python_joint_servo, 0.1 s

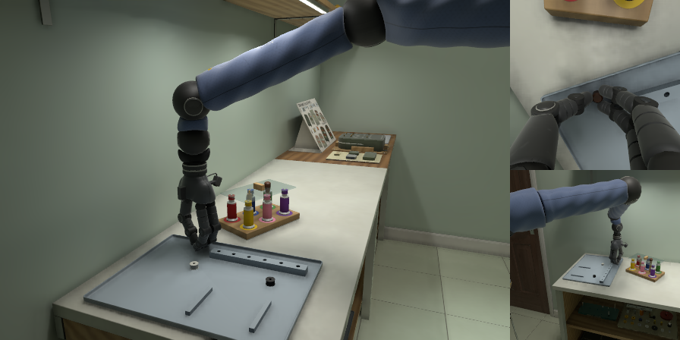R joints 100 44 -126 76 -63 13 -34, 879 -480 26, 1 -1 -100, -92 38 -2, 8, tips 0 -16 176, 15 16 177, -15 15 177. Torso joints 701. Base. Camera 408 299 450, 36 -90 -26, -93 -37 -1
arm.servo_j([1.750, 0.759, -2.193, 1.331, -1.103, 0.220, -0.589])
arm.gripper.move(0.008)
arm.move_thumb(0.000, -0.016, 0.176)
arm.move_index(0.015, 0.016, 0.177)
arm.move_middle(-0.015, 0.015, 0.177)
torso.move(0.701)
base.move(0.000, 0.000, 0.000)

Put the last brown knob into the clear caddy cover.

arm.servo_j([1.749, 0.760, -2.193, 1.332, -1.101, 0.218, -0.588])
arm.gripper.move(0.000)
arm.move_thumb(0.000, -0.011, 0.174)
arm.move_index(0.015, 0.012, 0.176)
arm.move_middle(-0.015, 0.013, 0.176)
